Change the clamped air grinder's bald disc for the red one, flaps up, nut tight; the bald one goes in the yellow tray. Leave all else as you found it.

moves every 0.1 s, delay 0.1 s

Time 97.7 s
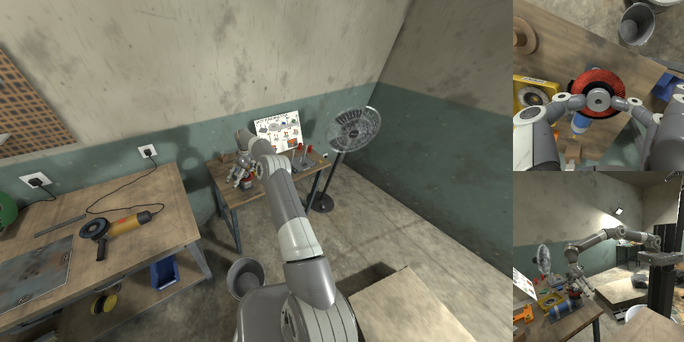C543 R483694442500600500422500438037t500469658i530624657m500529660r470624657e514602351 E492543

R500501500500549500500t500515493i500490508m500474486r500493506
R500500500500549500500t500515494m500476488r500492506
R500500500500549500500t500513495i500492506m500479490r500492506
R500499499500549500500i500492505m500480491r500492506
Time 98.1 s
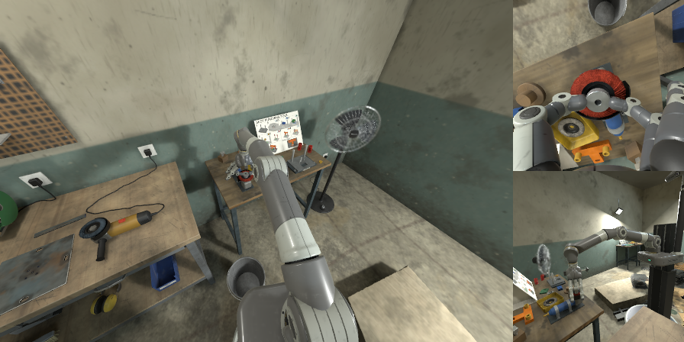C543 R483694442500600500400500509033t500470657i530615665m500526659r470616664e511602351 E492543

R500500499500550500500t500512496i500492505m500481492r500492505
R500500499500551500500t500511496i500492505m500482493r500492505
R500500499501551501500t500510496i500492505m500483493r500492505
R500500499501551501500t500509496i500492505m500484493r500492505
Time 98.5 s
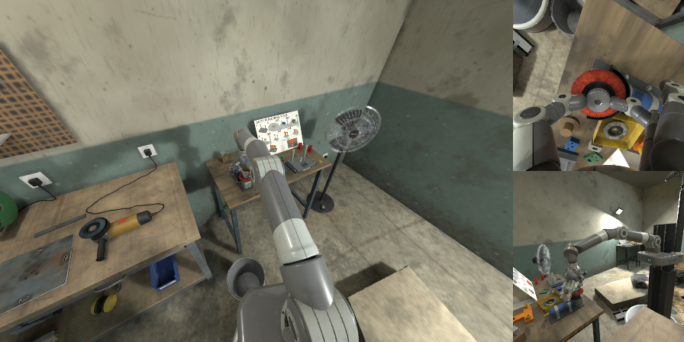C543 R483694442500600500435500576033t500470657i530606671m500527660r470606670e509601350 E492543

R500500499500551500500t500508497i500493504m500485494r500492504
R500500500500550500500i500496502m500486494r500495502
R499500500500551500500t500507497r500497501
R500500500500551500500i500498500r500497501
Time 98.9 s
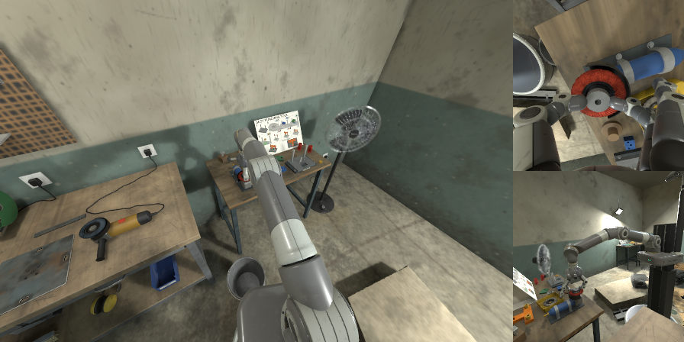C543 R484694442500600500509500600034t500470657i530599675m500527660r470598675e506602349 E492543

R499501500500550500500i500498500m500487494
R499500499500551500500i500497501r500497501
R499500500500551500500
R499500500501551500500
